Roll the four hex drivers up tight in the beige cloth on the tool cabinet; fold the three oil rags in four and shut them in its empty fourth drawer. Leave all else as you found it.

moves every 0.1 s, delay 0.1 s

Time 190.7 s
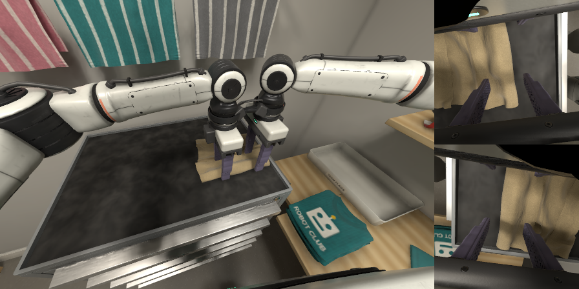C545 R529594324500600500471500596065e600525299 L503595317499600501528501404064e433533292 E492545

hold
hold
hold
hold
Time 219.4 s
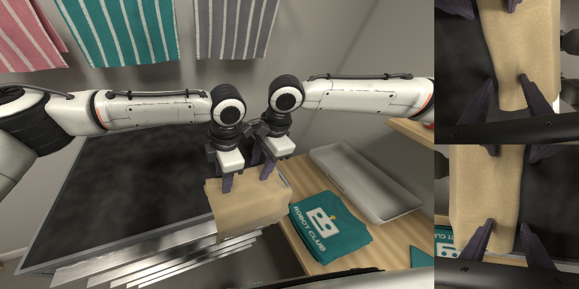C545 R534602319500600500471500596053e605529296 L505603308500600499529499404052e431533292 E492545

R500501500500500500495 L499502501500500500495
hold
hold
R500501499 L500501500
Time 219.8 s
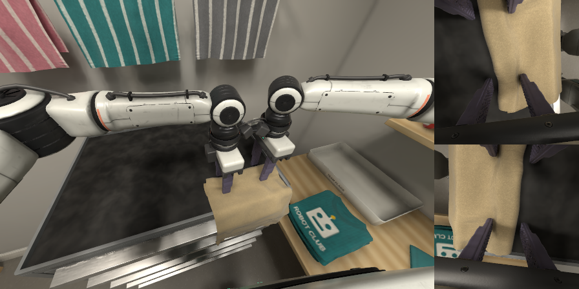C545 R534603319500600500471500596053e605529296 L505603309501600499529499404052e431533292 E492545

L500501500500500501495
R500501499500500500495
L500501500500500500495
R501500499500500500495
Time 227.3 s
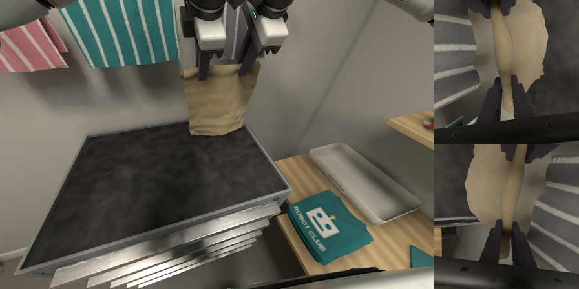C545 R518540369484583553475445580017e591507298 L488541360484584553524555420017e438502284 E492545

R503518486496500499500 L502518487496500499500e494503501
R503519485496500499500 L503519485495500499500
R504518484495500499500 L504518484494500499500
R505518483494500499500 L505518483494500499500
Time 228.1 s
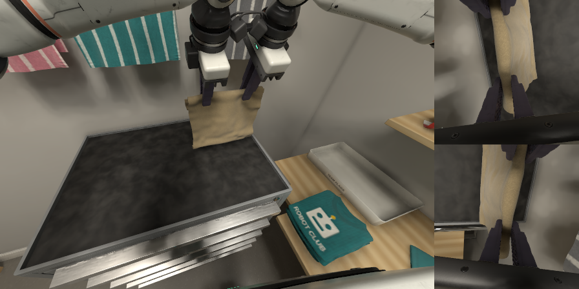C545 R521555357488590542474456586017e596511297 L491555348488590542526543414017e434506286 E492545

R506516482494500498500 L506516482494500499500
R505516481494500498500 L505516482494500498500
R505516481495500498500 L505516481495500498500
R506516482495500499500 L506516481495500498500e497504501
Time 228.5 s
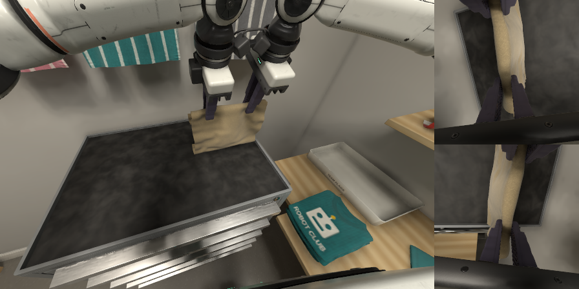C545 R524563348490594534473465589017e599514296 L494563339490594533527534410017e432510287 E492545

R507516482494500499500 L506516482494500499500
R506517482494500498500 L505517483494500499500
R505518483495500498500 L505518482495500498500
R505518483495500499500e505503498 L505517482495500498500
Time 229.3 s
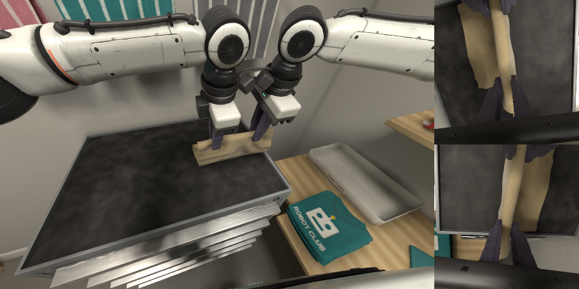C545 R529579332495598519471480594017e604519295 L499579323494598518529519406017e431518290 E492545

R505518483495500499500 L505518483495500499500
R505517483495500498500 L505517483495500499500
R505517483495500498500 L505517483495500498500
R505517484495500498500 L504516484495500498500
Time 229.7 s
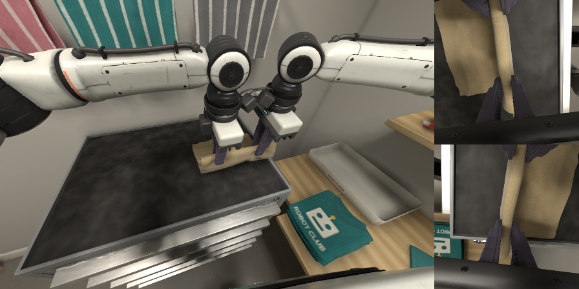C545 R531586326497599513471487595017e605521295 L501586317496599512529512405017e431522290 E492545

R505515485495500499500 L504515485495500499500
R504514487496500499500 L505514486496500499500
R504513487496500499500 L504513487497500499500
R503512488497500499500e503501498 L503512488497500499500e501504501
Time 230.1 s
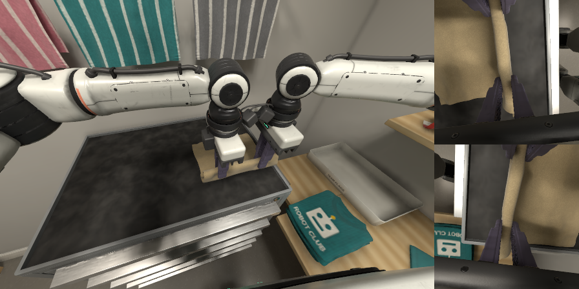C545 R533593318499600505470495595017e606525294 L503593309498600504529505405017e430527291 E492545

R503511488498500499500 L503511488
R503510489498500499500 L504510488498500499500
R504510490 L504509489498501499500
R503509491497500499500 L503508491497501499500
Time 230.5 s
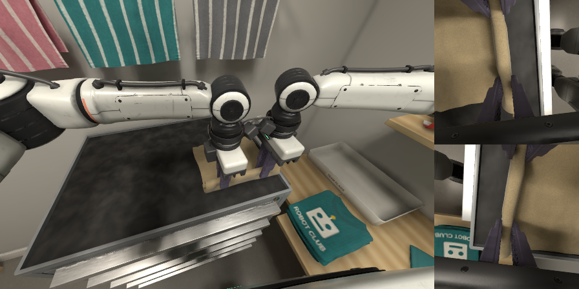C545 R535598313500600502470498596017e608526294 L504598304500600501529501404017e431529292 E492545

R503507491496500499500 L502507491496500499500
R502506492496500499500 L502506492495500498500
R502505493496500499500 L502505493496500498500
R502504495496500499500 L502503495497500499500
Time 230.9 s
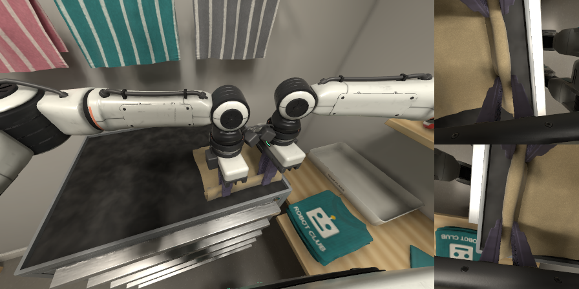C545 R536601310501600497470503595017e608527294 L505601301501600496529496404017e430531292 E492545

L501503497498500500500
R501503498
R500503499
hold
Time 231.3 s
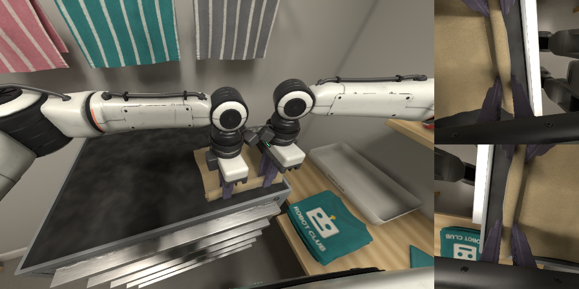C545 R537601309502600494471506595017e608528294 L506601299502600493529493405017e430533292 E492545

hold
R500503500499500500510 L500502500499500500510
R500502500500500500515 L499502500499500500515
R499502501 L499502502
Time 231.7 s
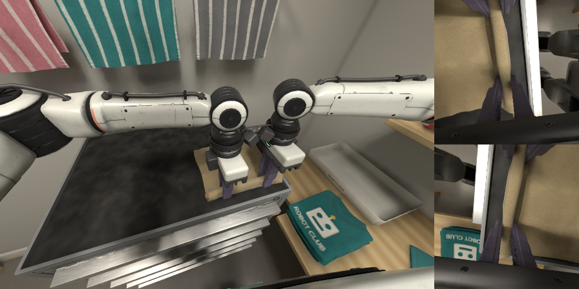C545 R537601309502600494471507595017e608528294 L506601300503600493530492405017e430533292 E492545

R499502503500500500525 L499502503500501501525
R498500505 L499500505501501501500
R498498506502500500504 L498498506502500501504
R498497506 L498497506503500500500
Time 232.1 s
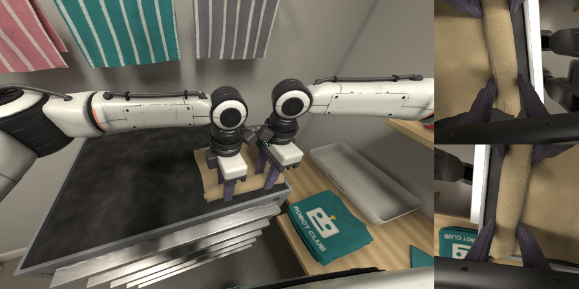C545 R536601310502600495471506595046e607528295 L505601301501600494529494405046e431532292 E492545

R498495506502500501500 L499495506503500500500
R498493506503500501500 L500493506502500501500
R498493506503500501500 L500493506502500501497
R497494506502500501500 L500494507502500501500
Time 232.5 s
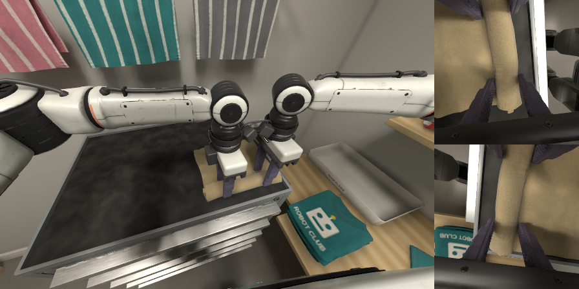C545 R535599313501600499471502596046e607527295 L505599304501600497529497404046e431531292 E492545

R496496506502500501495 L499496508502500501495
R497497504 L500497506
R498497503 L501498504501500500495
R499497500 L503497500
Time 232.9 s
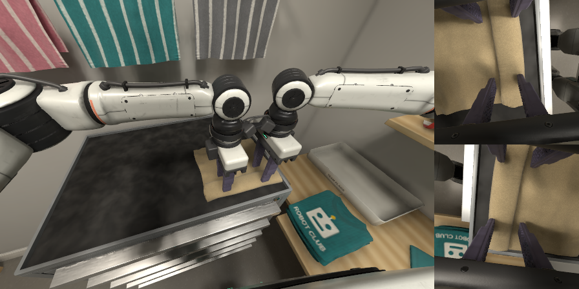C545 R534597315500600500471500596043e606526295 L505597306500600499529499404036e432529292 E492545

R500497497500500500495 L503497497500500500495
R501497494 L503497495
R502498493500500500495 L502498494500500500495
R502499494 L502499494
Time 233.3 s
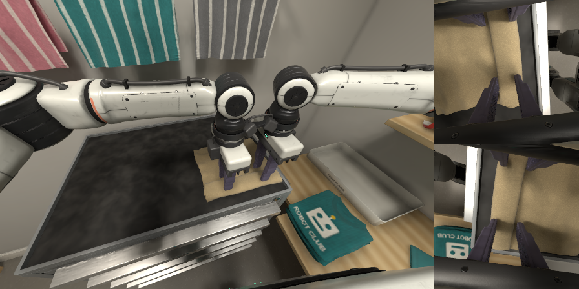C545 R534596313500600500470500596033e607526294 L506596305500600499529499404026e433529292 E492545

R501500496500500500495 L501500496500500500495
R501500498 L501500498
R501500499500500499495 L500500499500500500495
R500500500
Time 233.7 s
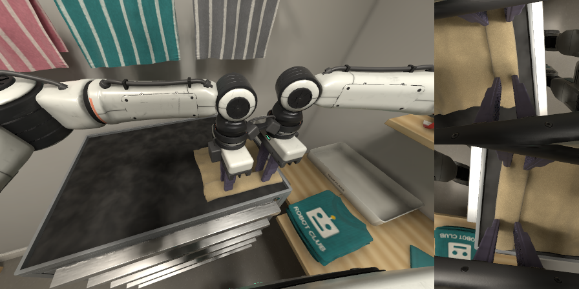C545 R534596312501600501471500596023e607525294 L507596303500600499529500404016e433529292 E492545

R500501500500500500495 L500500500500500500495
hold
R500500500500500500495
hold
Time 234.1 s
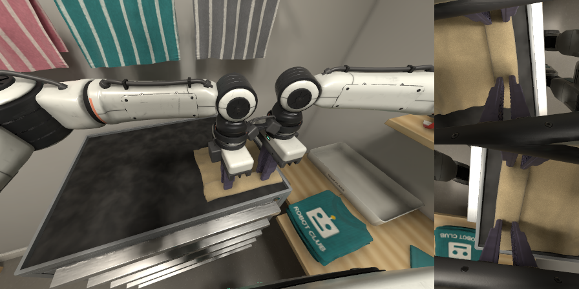C545 R534596312501600501471500596013e607526294 L507596303500600499529500404011e433529292 E492545

R500500499 L500501499
R501501497 L501502498
R501503495499500501500 L502503495
R501505493499501501500 L502505493
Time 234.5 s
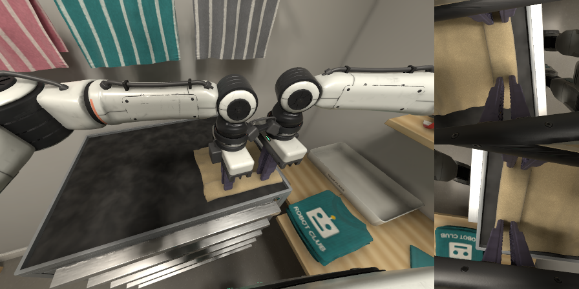C545 R535597311500600500471500596013e608526294 L507597302500600499529500404011e433529292 E492545

R502506493 L502507493
R502507495e502499498 L501508495
R501506497 L501507497
R500504499 L500505498
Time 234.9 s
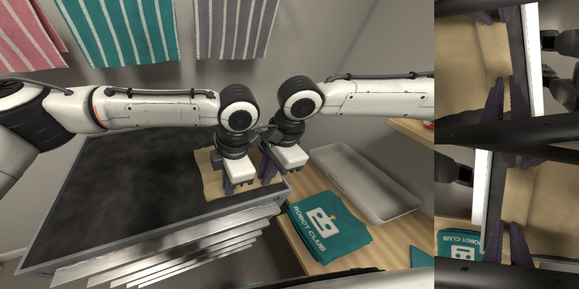C545 R535599308500600500471500596013e609526293 L508600300500600500529500404011e433530292 E492545

L500503500e500499500
R499501503 L499503503e499499500
R498502506 L498503506e499501500
R497502509 L497503509e498502500
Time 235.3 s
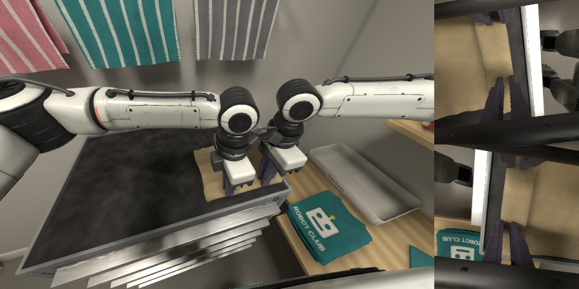C545 R535600309500600500471500596013e608527294 L508600301500600500529500404011e433530292 E492545

R497501510 L497503511e498502500
R497502511500500500497 L497503511e498502500
R498502511 L497503510e498503500
R498501510 L497503510e498503500
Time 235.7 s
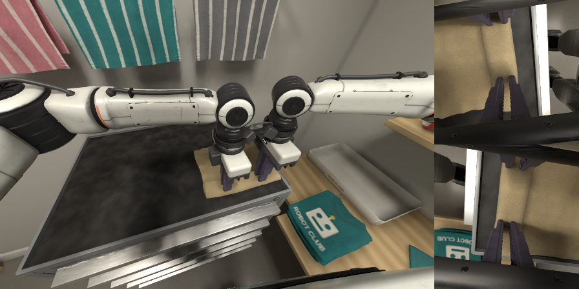C545 R534600314500600500471500596013e606527295 L506600305500600500529500404011e433531292 E492545

R498501510500500500509 L497503511e499502500
R497502511 L497503511e499502500
R497502511 L497503511e499502500
R498501511 L497504511e499502500
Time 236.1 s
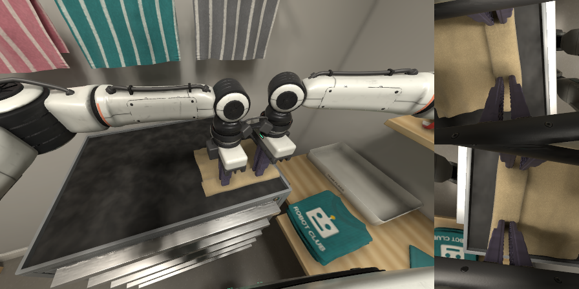C545 R532600318500600500471500596009e604527297 L505600310500600499529500404011e432531292 E492545

R498501510 L497504511e497500499
R498502510 L497503510
R497501511 L497503511
R498501511 L497503511
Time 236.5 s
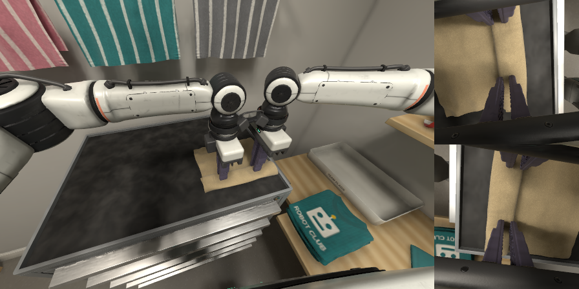C545 R531599322500600500471500596012e603526297 L504599313500600499529499404011e432530292 E492545

R498502511 L497503511
R498502510 L497503510
R497501510 L497503510
R498501510 L497503510
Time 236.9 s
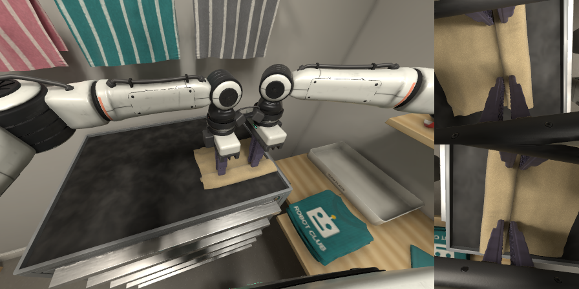C545 R530599326500600500471500596012e600527299 L502599317500600499529499404011e432530292 E492545

R499501508 L498503509
R499501505 L499503506
R499501503
hold
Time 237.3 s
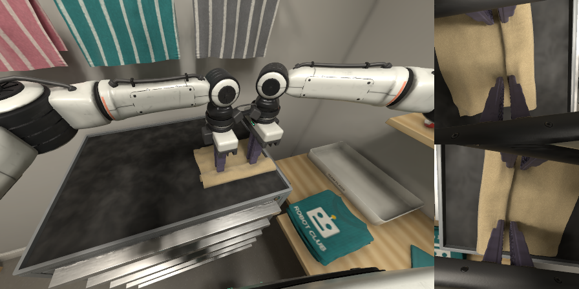C545 R529599329500600500471500596012e598527300 L502600320500600499529499404011e433531292 E492545

hold
hold
R500496500 L500497500
R501493499 L500494499
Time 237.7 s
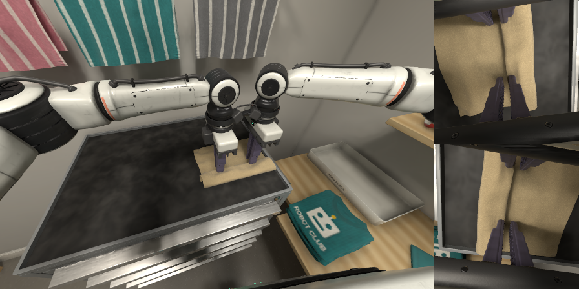C545 R529599329500600500471500596012e598527300 L502600320500600499529500404011e432531292 E492545

R502490495 L501491495
R503490490 L503489490
R504493485e507494495 L504492485
R506497481e510494493 L505497482
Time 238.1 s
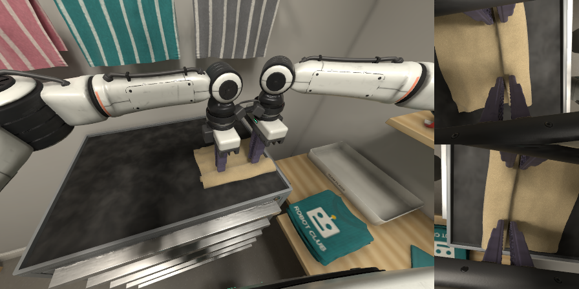C545 R530595325500600500471500596012e601525298 L503596316500600500529500404011e432529292 E492545

R506502481 L506502482
R504506484 L505505484
R503508490 L503508489
R501509495 L501509495
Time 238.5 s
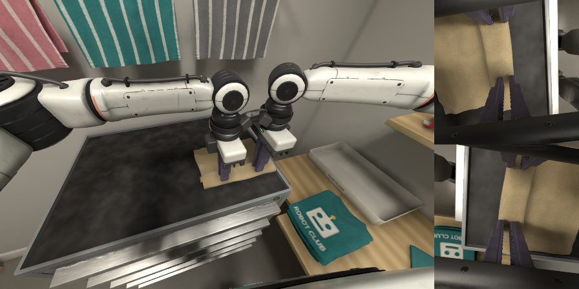C545 R532597318500600500471500596012e604525296 L505598310500600500529500404011e432529292 E492545

R500507498 L501507499
R500505500 L500505500
R500503502 L499503502
R499501504 L499502504
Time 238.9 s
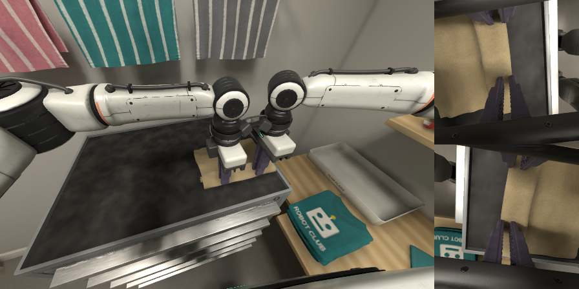C545 R532599318500600500471500596012e604527296 L505600310500600500529500404011e432531292 E492545

R498501508 L498502507
R497501511 L497502510
R497501512 L496503512
R497502512 L496503513
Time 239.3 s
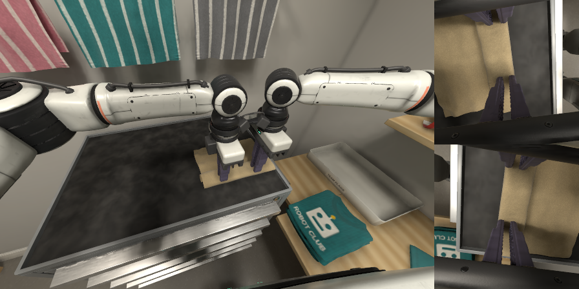C545 R531599322500600500471500596012e603527298 L504599313500600500529500404011e432531292 E492545

R497502512 L496503513
R497501512 L497503513
R497502512 L497503512
R497502512 L497503512
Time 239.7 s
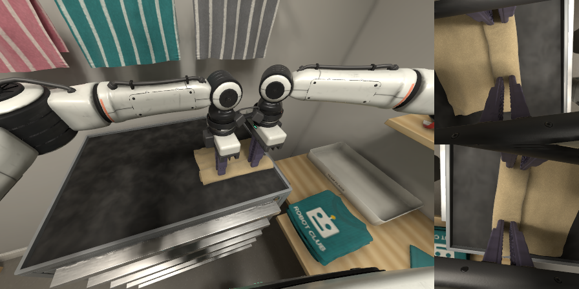C545 R530599327500600500471500596012e600527299 L502599318500600499529500404011e432531292 E492545

R497501513 L496503513
R497502513 L496504513e501498500
R497502512 L497504512
R497502512 L497503512
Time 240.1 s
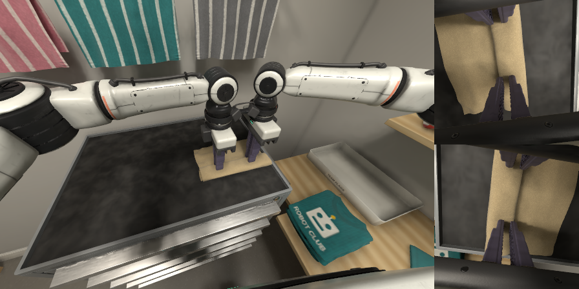C545 R528599331500600500471500596012e598527301 L501599323500600499529499404011e433531292 E492545

R497502513 L497503513
R497502513 L497504513
R497502512e493497503 L497503512
R497501511 L497503512
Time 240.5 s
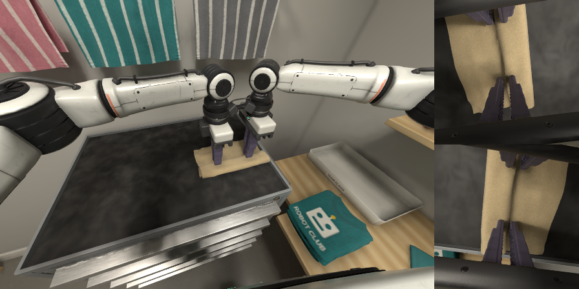C545 R527599336500600500471500596012e594528302 L499600328500600499529499404011e434531292 E492545

R498501509 L497503509
R499500506 L498502506
R500497503 L499498502
R500493500 L500494499
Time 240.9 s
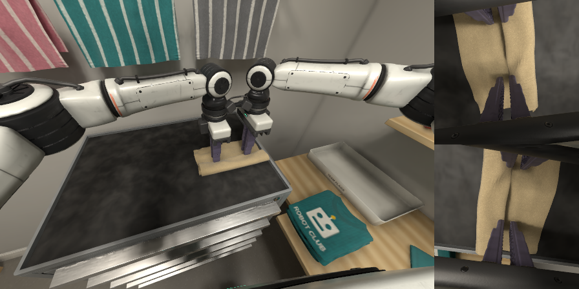C545 R526599339500600500471500596012e592527303 L498600331500600499529499404011e434532292 E492545

R501490495 L502490495
R503490490 L503489490
R505493484 L505493485
R506497481 L505497482
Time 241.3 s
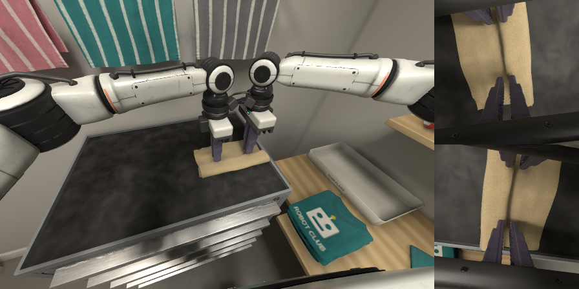C545 R527595335500600500471500596012e595525302 L500596327500600500529500404011e433530292 E492545

R505502481 L505502481
R504506483 L505505483
R503508489 L504508489
R502508496 L502509495
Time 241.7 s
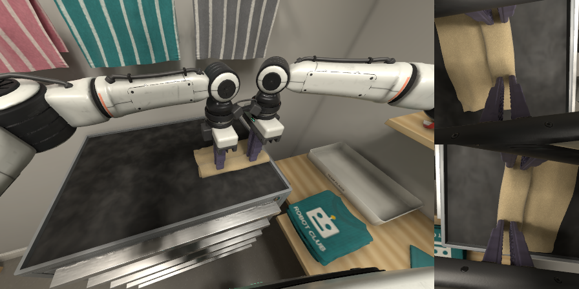C545 R529597328500600500471500596012e599526300 L502598320500600500529500404011e432531292 E492545

R500507499 L501507499
R500505500 L500505500
R500503501 L499503502
R499502504 L498503504
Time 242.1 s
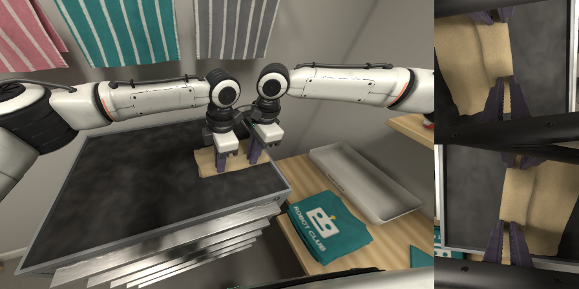C545 R529599328500600500471500596012e599527300 L502599320500600500529500404011e432531292 E492545

R498501508 L497503508e501498500
R497501510 L497503511
R497502512 L497503512
R497502512e492498504 L496503512
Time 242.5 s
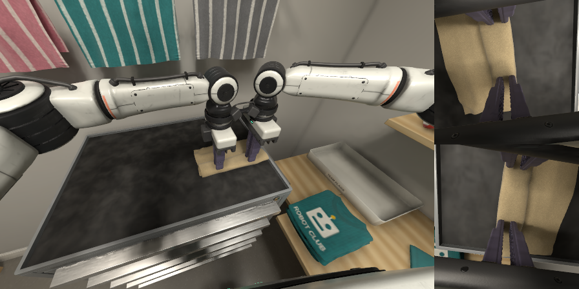C545 R528599332500600500471500596012e597528301 L501599324500600500529500404011e433531292 E492545

R496501512 L496503512
R497501513 L496503512
R497502513 L496503513
R497502513 L496503514
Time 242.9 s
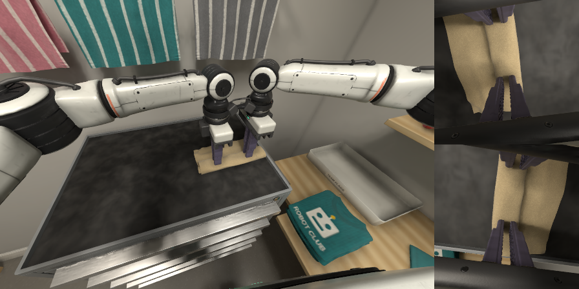C545 R527599337500600500471500596012e593527303 L499600329500600499529499404011e434531293 E492545

R496502513 L496503513
R497502513 L496503513
R497502512 L496503513
R497502512 L497503512
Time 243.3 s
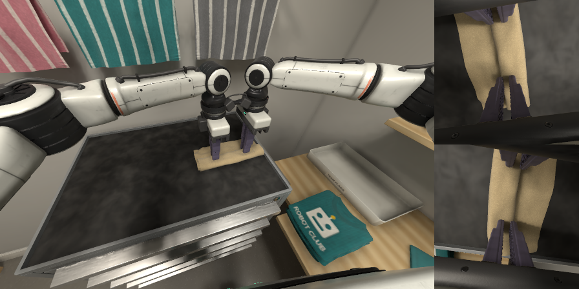C545 R525599342500600500471500596012e590528304 L497600334500600499529499404011e435532293 E492545

R497501512 L497503512
R497501512 L497503512
R498501508 L498503508
hold
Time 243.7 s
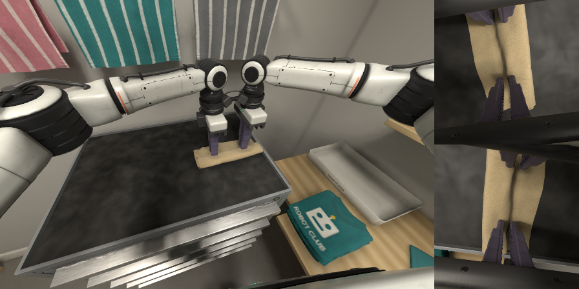C545 R524599346500600499471500596012e587528305 L496600338500600499529499404011e437532293 E492545

hold
R499501506 L498504506
R497501511 L497504511
R497502509 L497503510
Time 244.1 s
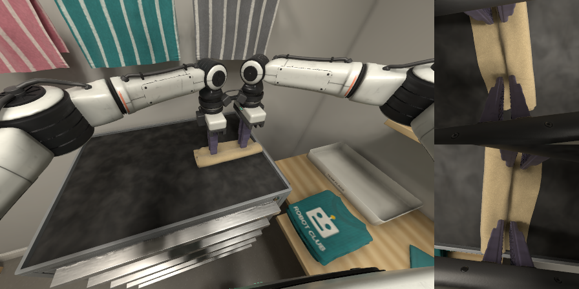C545 R523599349500600500471500596012e585529306 L496600340500600499529499404011e438533293 E492545

R499501505 L498502506
R500500503
hold
hold
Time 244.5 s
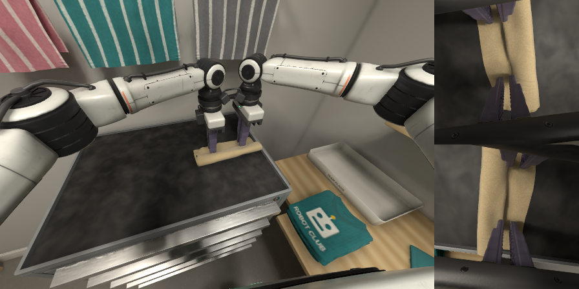C545 R523600350500600500471500596012e584529306 L495600342500600499529499404011e439533293 E492545

hold
hold
R500496499 L500497500
R500492498 L501493499
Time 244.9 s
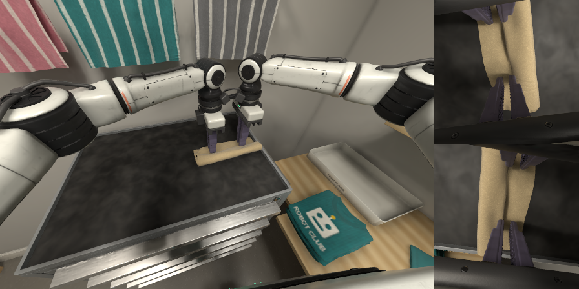C545 R523599350500600500471500596012e584529306 L495600342500600499529500404011e439533293 E492545

R501489494e503491498 L502489495
R503489489 L503488489
R505492483 L504492483
R506497479 L506497479e492493499
